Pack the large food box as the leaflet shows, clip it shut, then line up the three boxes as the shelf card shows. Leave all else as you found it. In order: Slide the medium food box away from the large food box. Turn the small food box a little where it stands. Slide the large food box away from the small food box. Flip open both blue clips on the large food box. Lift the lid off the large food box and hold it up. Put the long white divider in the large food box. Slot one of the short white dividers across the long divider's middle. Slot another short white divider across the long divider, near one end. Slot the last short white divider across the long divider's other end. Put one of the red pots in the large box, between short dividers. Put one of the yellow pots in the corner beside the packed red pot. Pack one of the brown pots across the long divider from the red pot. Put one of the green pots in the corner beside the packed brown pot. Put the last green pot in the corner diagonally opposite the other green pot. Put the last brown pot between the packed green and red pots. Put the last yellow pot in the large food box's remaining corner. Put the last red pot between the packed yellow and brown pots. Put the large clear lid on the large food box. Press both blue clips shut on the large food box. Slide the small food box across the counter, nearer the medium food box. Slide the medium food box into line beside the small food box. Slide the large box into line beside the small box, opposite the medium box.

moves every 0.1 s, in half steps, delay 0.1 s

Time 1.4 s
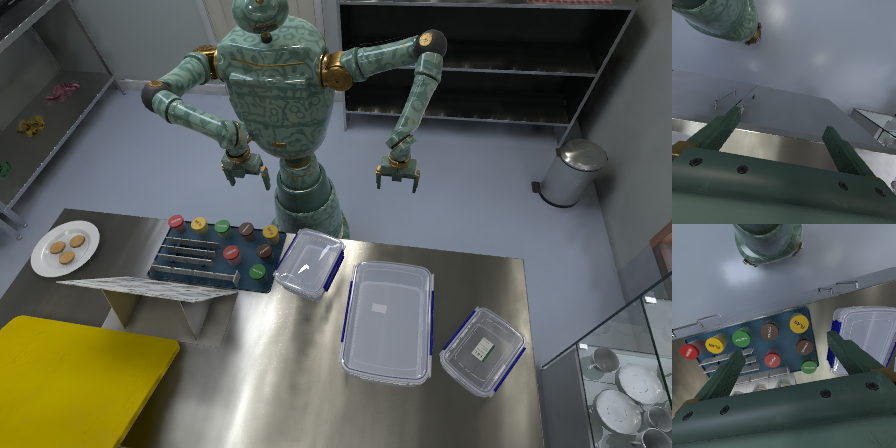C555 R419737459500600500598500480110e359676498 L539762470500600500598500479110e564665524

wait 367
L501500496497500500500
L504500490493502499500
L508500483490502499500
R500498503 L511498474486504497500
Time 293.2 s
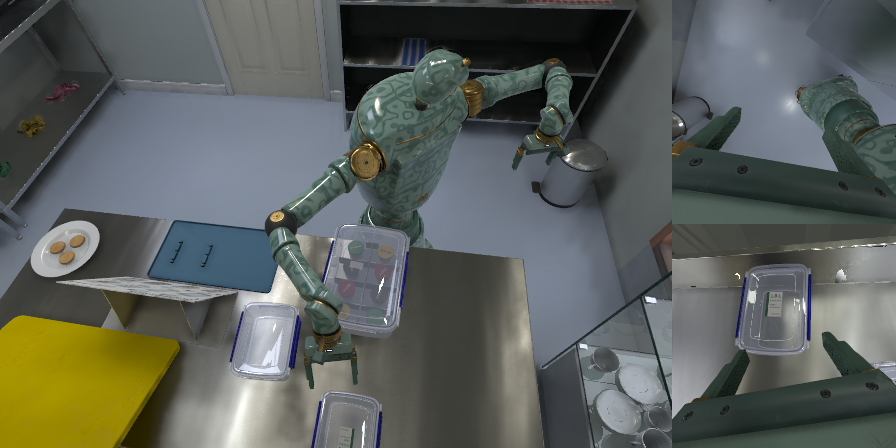C555 R483758312503580441400500494098e451722407 L657759487499600500401499487110e679716555

R407494588507528499500e452416582
R407498588508528497500e462430584
R404500588508526497500e472438582
R403502590508528500500e479444584
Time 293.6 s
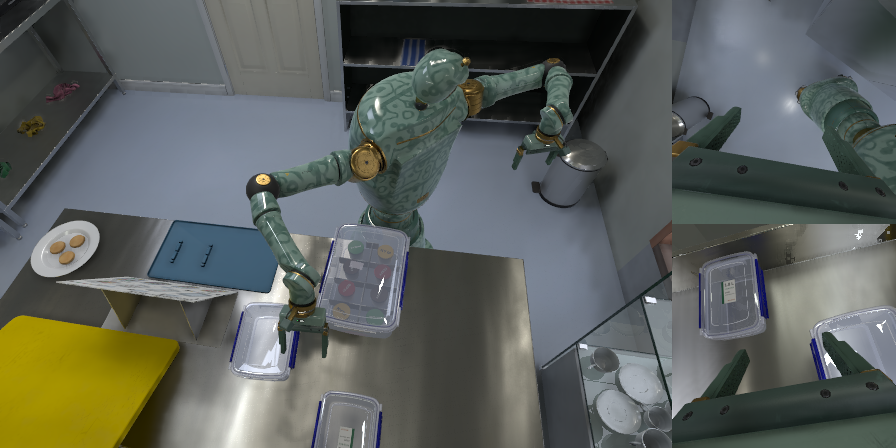C555 R463757331493583445401501515098e440703425 L657759487499600500401499487110e679716556

R407504588507528499500
R406508590508528497500
R406514590510528499500
R413518582507526499500
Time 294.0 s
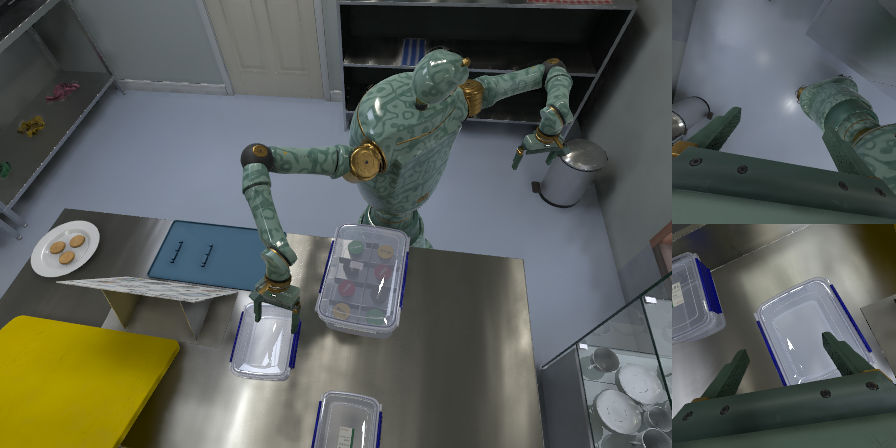C555 R443758351483586451406501535098e437692444 L657759487499600500401499487110e679716555

R448512553504516499500e497492540
R483504520503506500500e497502511
hold
hold
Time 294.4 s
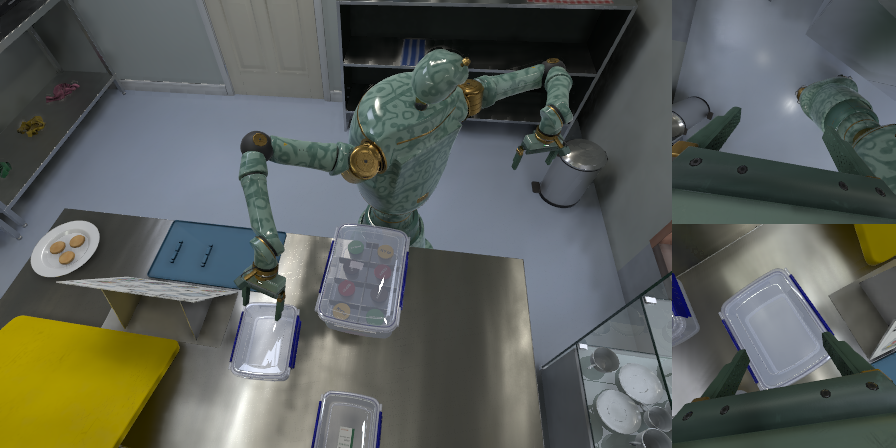C555 R434760360479587455410501544098e436690453 L657759487499600500401499487110e679716555

hold
hold
R500506500
R500536500500498500500
R501566501500496503500
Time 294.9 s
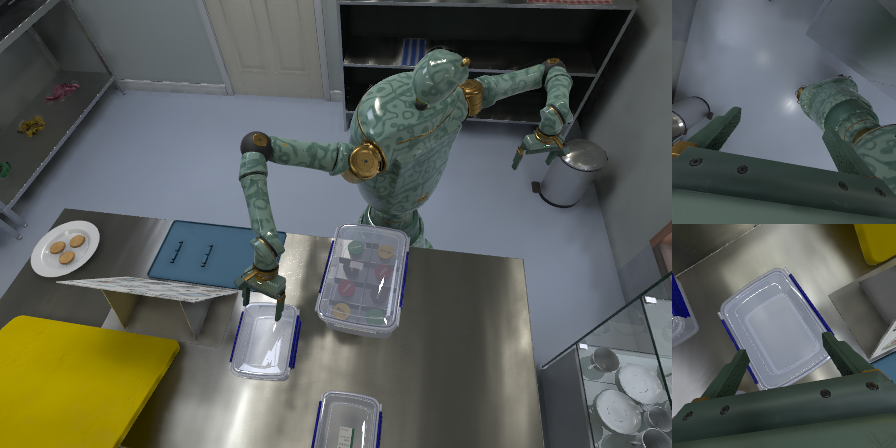C555 R434761360478587456410500544098e436690453 L657759487499600500401499487110e679716555

R501572501
R503562500
R501548501
R500534503e494520492
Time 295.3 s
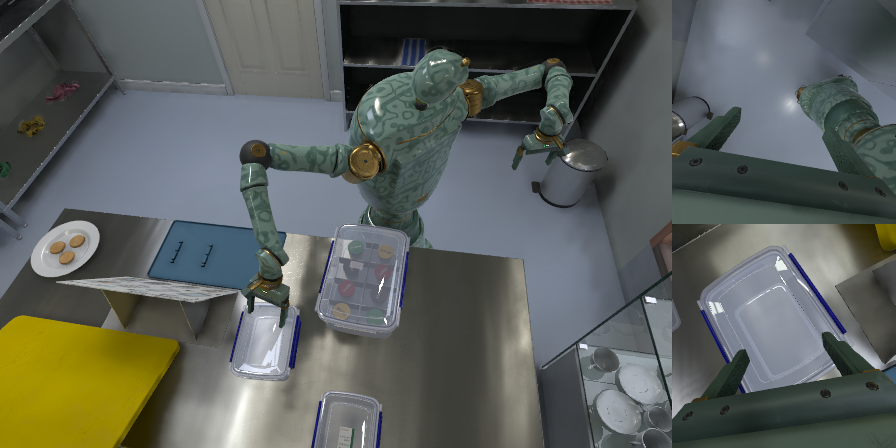C555 R434775360478587455410499543098e435694448 L657759487499600500401499487110e679716555

R500520500
R500520497
R503520480501500499500
R507520459
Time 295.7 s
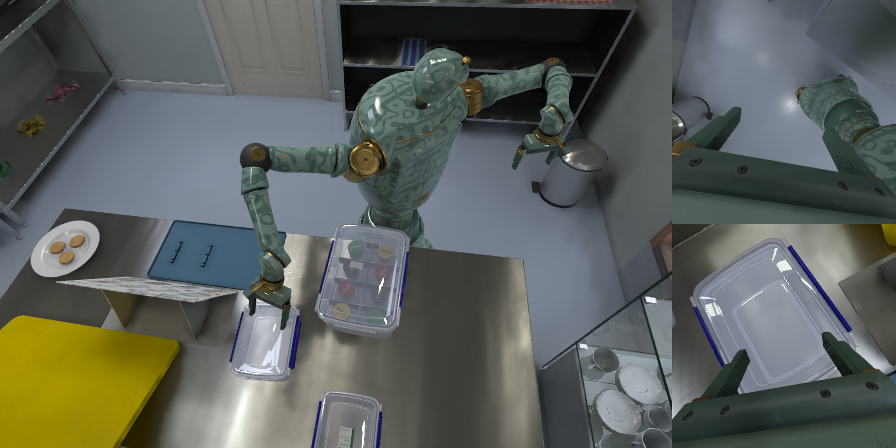C555 R434778360478586454410500543098e434697447 L657760488499600500401499487110e679716555

R508520441500502500500
R508520432499502501500
R511520424497504500500
R511520415496504501500
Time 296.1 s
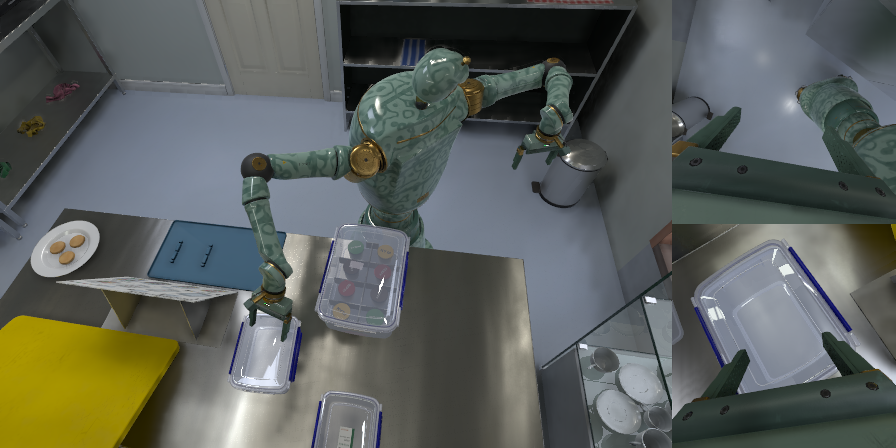C555 R435778350476585453410499544098e435700439 L657760488499600500401499487110e679716555

R512522411496502501500
R512522414496502501500
R512522414496504501500
R514522412496504501500
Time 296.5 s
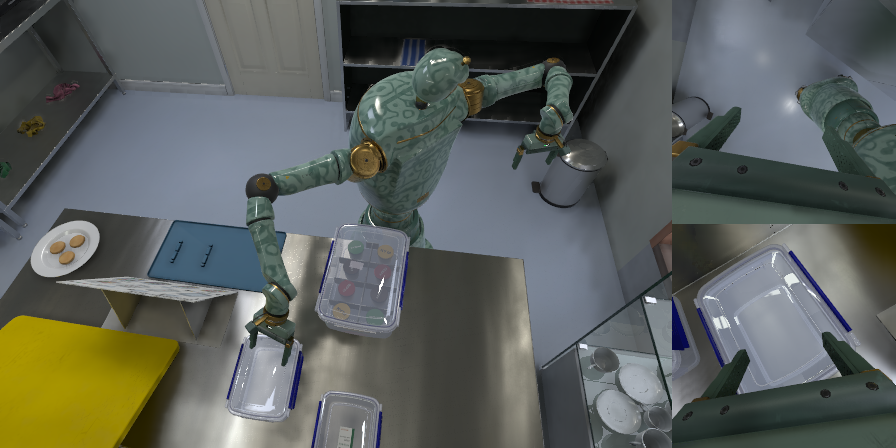C555 R437778332473582450412499547098e439708426 L657759488499600500401499487110e679716555

R512522419
R511522429500500500500
R510522436499502501500
R507522445
